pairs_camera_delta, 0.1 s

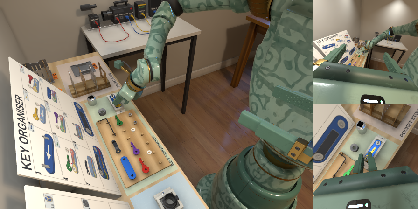R -153 -16 785, -61 45 66, 27 -66 70, 13. L 176 1 326, -67 -46 58, 74 -36 57, 110. Base. Camera 577, 1 -73 -69

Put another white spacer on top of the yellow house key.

R: position x=+0 y=+2 z=+2 rotation rx=-0.1 ry=+0.0 rz=-0.1 grip=-4
